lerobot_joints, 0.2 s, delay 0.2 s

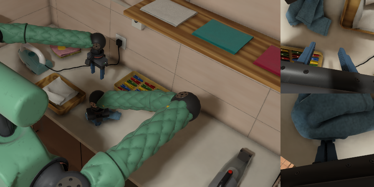R joints 95 9 -118 107 -101 57 45, 621 172 17, 9 11 -99, 83 -56 2, 4. L joints 92 55 -95 106 90 -86 48, 763 307 193, 0 -1 -100, 5 100 -1, 58. Torso joints 786. Base. Camera -229 -648 1340, 61 41 -68, 62 -78 8
{"right_j1.pos": 95.0, "right_j2.pos": 9.2, "right_j3.pos": -118.4, "right_j4.pos": 106.8, "right_j5.pos": -101.4, "right_j6.pos": 56.6, "right_j7.pos": 45.5, "right_grip.pos": 3, "left_j1.pos": 91.8, "left_j2.pos": 55.4, "left_j3.pos": -95.0, "left_j4.pos": 106.4, "left_j5.pos": 89.6, "left_j6.pos": -85.9, "left_j7.pos": 48.3, "left_grip.pos": 53, "t1.pos": 786.2, "forward.pos": 0.0, "left.pos": 0.0, "turn_left.pos": 0.0}

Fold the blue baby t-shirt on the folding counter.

{"right_j1.pos": 95.2, "right_j2.pos": 13.1, "right_j3.pos": -118.9, "right_j4.pos": 112.9, "right_j5.pos": -116.8, "right_j6.pos": 50.0, "right_j7.pos": 53.2, "right_grip.pos": 0, "left_j1.pos": 89.4, "left_j2.pos": 53.1, "left_j3.pos": -97.3, "left_j4.pos": 105.1, "left_j5.pos": 86.8, "left_j6.pos": -82.3, "left_j7.pos": 44.8, "left_grip.pos": 53, "t1.pos": 778.3, "forward.pos": 0.2, "left.pos": 0.0, "turn_left.pos": 0.0}
